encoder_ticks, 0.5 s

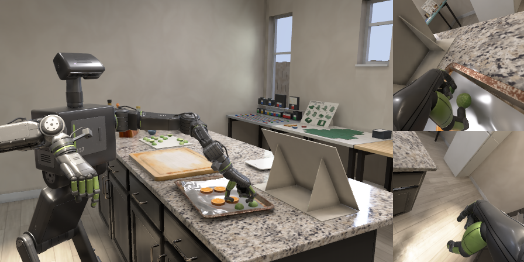R joints 103 76 -90 129 -110 76 -124, 428 -284 170, -1 0 -100, 100 0 -1, 30, tips 15 15 125, 15 78 125, 7 44 74, -9 41 66, -21 39 60. L joints 87 38 -101 78 53 -65 78, 636 259 23, 0 0 -100, -91 -42 0, 26, tips 16 -18 107, 16 -75 108, 6 -43 74, -10 -40 64, -21 -39 58. Torso joints 459. Base. Camera 1193 -861 534, -55 81 -18, 83 56 0
3216,2909,1025,3516,798,2913,633,30,15,15,125,15,78,125,7,44,74,-9,41,66,-21,39,60,3038,2479,900,2937,2650,1308,2936,26,16,-18,107,16,-75,108,6,-43,74,-10,-40,64,-21,-39,58,459,0,0,2048

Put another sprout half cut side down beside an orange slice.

3221,2907,1028,3514,805,2918,630,30,16,16,125,15,78,125,7,44,74,-9,41,66,-21,39,59,3123,2494,917,2966,2718,1240,2888,27,16,-17,107,16,-76,108,6,-43,74,-10,-41,66,-21,-39,59,455,0,0,2048
